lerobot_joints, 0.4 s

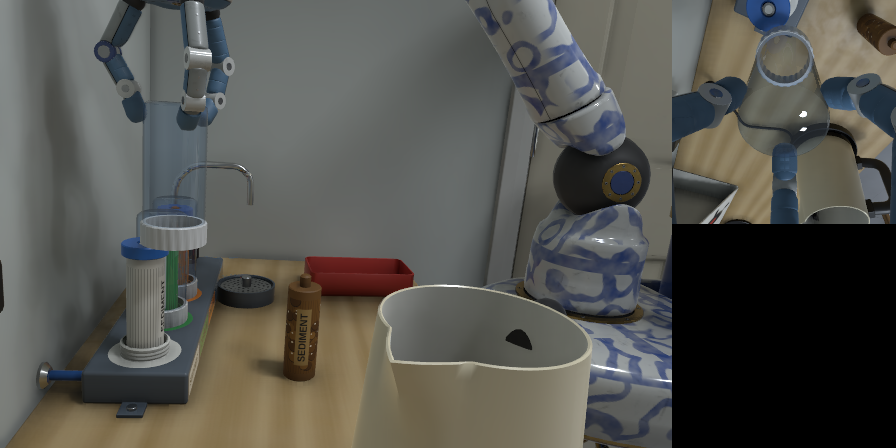R joints 7 34 37 61 -20 90 -146, 572 124 284, 1 0 -100, -99 15 -1, 50, tips 0 -33 146, 29 17 146, -28 17 146. Torso joints 454. Camera 513 642 307, -17 -96 -22, -98 16 8
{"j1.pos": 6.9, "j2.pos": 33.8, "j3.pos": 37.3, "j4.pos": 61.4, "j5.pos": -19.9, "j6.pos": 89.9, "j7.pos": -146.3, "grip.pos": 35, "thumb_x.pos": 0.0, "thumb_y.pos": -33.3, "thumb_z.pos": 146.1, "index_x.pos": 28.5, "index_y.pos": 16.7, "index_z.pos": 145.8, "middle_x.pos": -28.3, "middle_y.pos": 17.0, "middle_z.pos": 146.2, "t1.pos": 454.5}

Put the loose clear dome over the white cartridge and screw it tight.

{"j1.pos": 6.9, "j2.pos": 38.9, "j3.pos": 35.9, "j4.pos": 51.6, "j5.pos": -22.0, "j6.pos": 94.4, "j7.pos": -150.9, "grip.pos": 25, "thumb_x.pos": 0.0, "thumb_y.pos": -19.6, "thumb_z.pos": 141.5, "index_x.pos": 11.8, "index_y.pos": 7.0, "index_z.pos": 139.2, "middle_x.pos": -10.3, "middle_y.pos": 5.4, "middle_z.pos": 139.3, "t1.pos": 454.5}
